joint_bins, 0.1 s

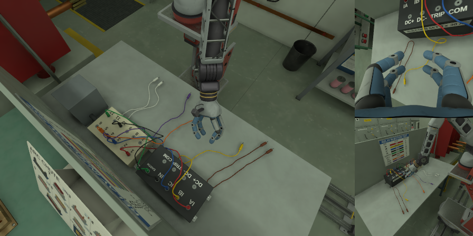R joints -45 47 121 0 -27 134, 589 434 183, 45 45 -77, 11 -89 -45, 40, tips 18 -28 147, 18 28 146, -18 28 146, -18 -28 146. Torso joints 591. Base. Camera 862 500 830, -36 -28 -89, -64 77 1

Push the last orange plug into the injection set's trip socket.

126 126 129 128 140 139 80 128 128 128 128 128 128 128 128 128 128 128 128 128 128 128 128
